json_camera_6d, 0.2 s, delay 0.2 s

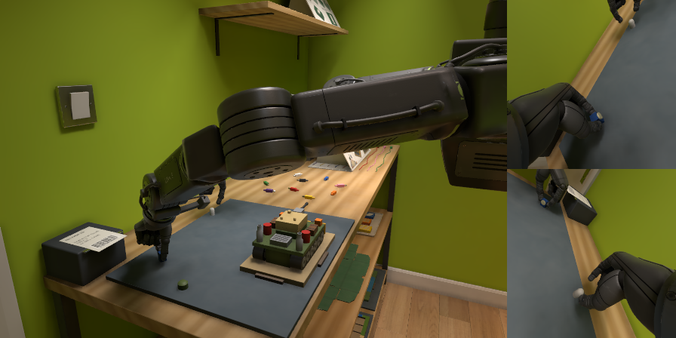R -121 92 1016, -7 97 24, -95 1 -32, 17, tips 12 19 105, 13 60 106, 5 36 62, -9 34 56, -18 33 50. L -202 184 778, 2 96 27, 58 21 -79, 3, tips 12 -27 104, 13 -48 105, 5 -37 59, -8 -34 53, -17 -33 48. Base. Camera 411, -2 -96 -27
{"right": {"position": [-0.121, 0.092, 1.016], "rotation": [0.312, 0.249, -0.917, -0.948, 0.015, -0.318], "gripper": 0.017, "thumb": [0.012, 0.019, 0.105], "index": [0.013, 0.060, 0.106], "middle": [0.005, 0.036, 0.062], "ring": [-0.009, 0.034, 0.056], "little": [-0.018, 0.033, 0.050]}, "left": {"position": [-0.202, 0.184, 0.778], "rotation": [0.817, -0.170, 0.552, 0.577, 0.208, -0.790], "gripper": 0.003, "thumb": [0.012, -0.027, 0.104], "index": [0.013, -0.048, 0.105], "middle": [0.005, -0.037, 0.059], "ring": [-0.008, -0.034, 0.053], "little": [-0.017, -0.033, 0.048]}, "base": [0.000, 0.000, 0.000]}

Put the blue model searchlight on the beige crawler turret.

{"right": {"position": [-0.121, 0.091, 1.016], "rotation": [0.312, 0.249, -0.917, -0.948, 0.015, -0.318], "gripper": 0.017, "thumb": [0.012, 0.019, 0.105], "index": [0.013, 0.060, 0.106], "middle": [0.005, 0.036, 0.062], "ring": [-0.009, 0.034, 0.056], "little": [-0.017, 0.033, 0.050]}, "left": {"position": [-0.115, 0.126, 0.776], "rotation": [0.723, -0.198, 0.662, 0.691, 0.179, -0.701], "gripper": 0.000, "thumb": [0.014, -0.042, 0.099], "index": [0.015, -0.034, 0.100], "middle": [0.005, -0.037, 0.055], "ring": [-0.008, -0.034, 0.050], "little": [-0.017, -0.033, 0.045]}, "base": [0.000, 0.000, 0.000]}
